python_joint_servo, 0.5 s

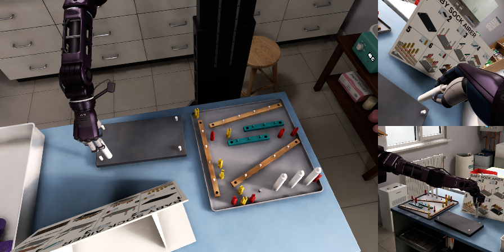R joints 40 80 -60 74 93 -31 -8, 473 -517 148, 4 0 -100, 100 -5 4, 11, tips 13 26 104, 20 50 105, 6 50 105, -8 34 48, -18 34 44. Torso joints 817. Base. Camera 879 -307 809, -53 7 -84, 17 99 -3
arm.servo_j([0.702, 1.395, -1.048, 1.297, 1.628, -0.533, -0.145])
arm.gripper.move(0.011)
arm.move_thumb(0.013, 0.026, 0.104)
arm.move_index(0.020, 0.050, 0.105)
arm.move_middle(0.006, 0.050, 0.105)
arm.move_ring(-0.008, 0.034, 0.048)
arm.move_little(-0.018, 0.034, 0.044)
torso.move(0.817)
base.move(0.000, 0.000, 0.000)

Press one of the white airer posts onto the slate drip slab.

arm.servo_j([0.642, 1.377, -1.006, 1.146, 1.855, -0.534, -0.426])
arm.gripper.move(0.000)
arm.move_thumb(0.014, 0.037, 0.101)
arm.move_index(0.019, 0.044, 0.103)
arm.move_middle(0.005, 0.044, 0.103)
arm.move_ring(-0.008, 0.034, 0.049)
